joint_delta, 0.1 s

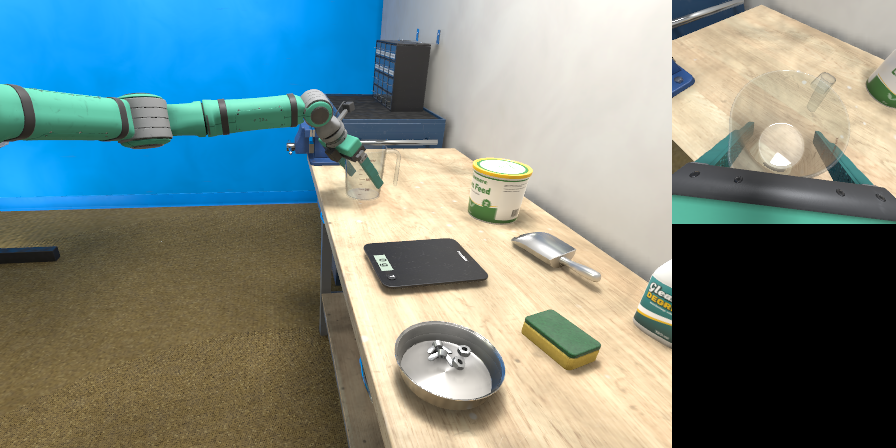R joints -67 75 76 59 -55 -56 157, 788 564 55, 56 31 -77, 49 -87 0, 109. Camera 532 -535 454, 14 89 -44, 99 -14 3

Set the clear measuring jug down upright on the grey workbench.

R500499500499500501500519
